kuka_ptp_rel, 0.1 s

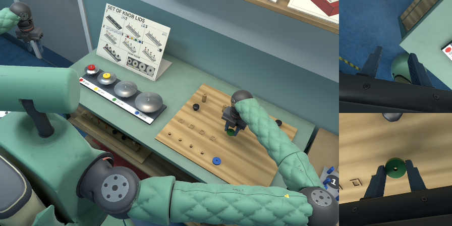R joints 104 65 -112 117 91 -79 51, 672 -361 68, 0 0 -100, -1 -100 0, 36. L joints 103 106 -92 122 93 -100 46, 450 665 181, 0 0 -100, 48 -88 0, 48. Torso joints 595. Base. Camera -149 -531 1124, 54 34 -77, 57 -82 4

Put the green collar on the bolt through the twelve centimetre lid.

R: PTP_REL {A1 0.96, A2 -0.95, A3 0.77, A4 0.64, A5 1.19, A6 -1.01, A7 1.45}
R: GRIP(26.2)
